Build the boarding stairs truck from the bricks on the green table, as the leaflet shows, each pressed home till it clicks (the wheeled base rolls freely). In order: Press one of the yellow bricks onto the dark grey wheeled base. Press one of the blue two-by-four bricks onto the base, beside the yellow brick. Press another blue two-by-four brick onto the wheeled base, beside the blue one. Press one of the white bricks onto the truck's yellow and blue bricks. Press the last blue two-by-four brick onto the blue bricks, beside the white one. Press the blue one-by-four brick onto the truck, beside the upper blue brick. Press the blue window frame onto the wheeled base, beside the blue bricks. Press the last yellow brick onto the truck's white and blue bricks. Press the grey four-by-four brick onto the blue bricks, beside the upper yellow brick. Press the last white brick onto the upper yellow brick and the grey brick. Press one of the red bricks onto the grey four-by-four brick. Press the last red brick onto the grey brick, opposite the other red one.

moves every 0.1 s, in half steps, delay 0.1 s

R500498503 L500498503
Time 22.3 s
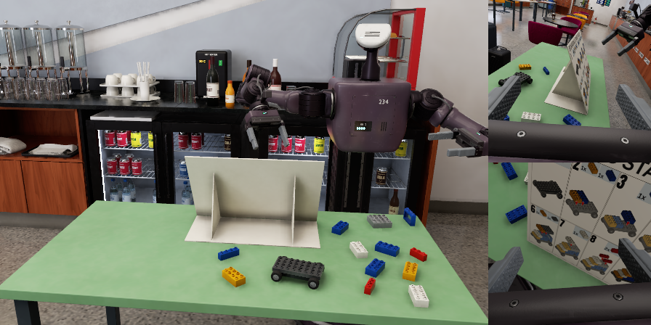C518 R525601598527575440411496455110e505573711 L645587558400507494493485599110e737608632

B502497496
B508489485
B516478471
R493504496 B524468457
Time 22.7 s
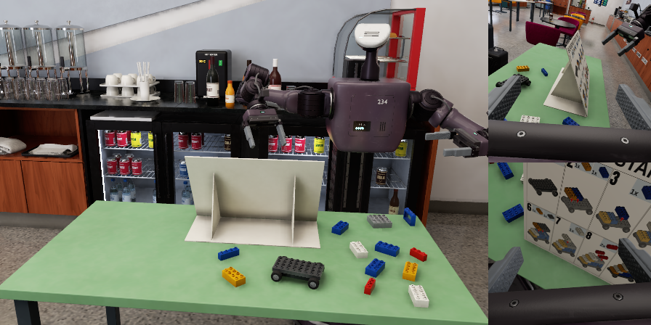C518 R517600600524575438409495459110e502573713 L636587555400507499498485599110e730608623

B529459447
B533453439
B535450435
B534450434
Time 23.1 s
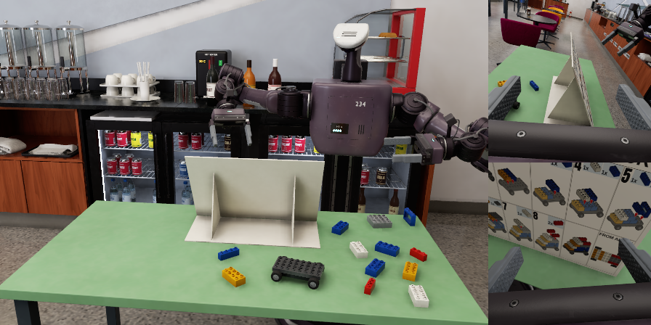C518 R482601606513575435403496476110e488573721 L590588541402507517516485598110e697608592

B532452437
L503498505 B530457443
B525464452
B519473464
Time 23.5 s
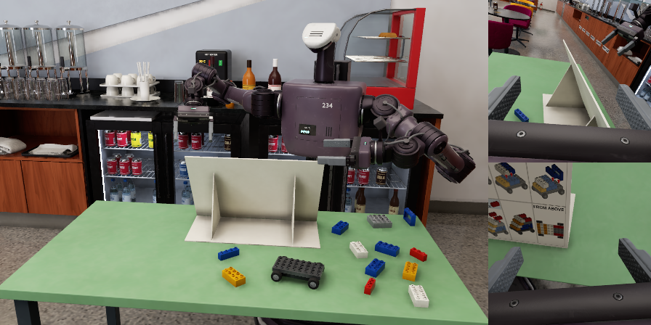C518 R450602620502575434400496493110e478573732 L545588536406508534532485593110e660608568

B512483478
hold
hold
hold
